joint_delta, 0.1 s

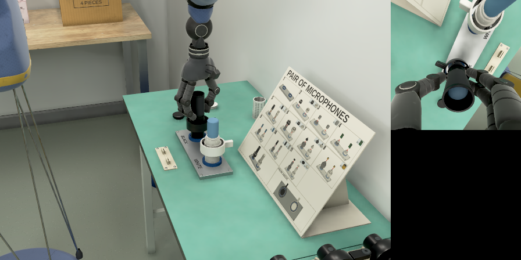R joints 101 35 -123 117 -62 -3 -28, 641 -171 913, -1 1 -100, -96 -28 1, 44, tips 0 -34 177, 15 32 178, -15 32 178. Torso joints 796. Base. Camera 138 -1417 1576, 32 82 -48, 93 -37 0

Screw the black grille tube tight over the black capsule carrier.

R515491478501516507265499t500500500i500500500m500500500 B500500500
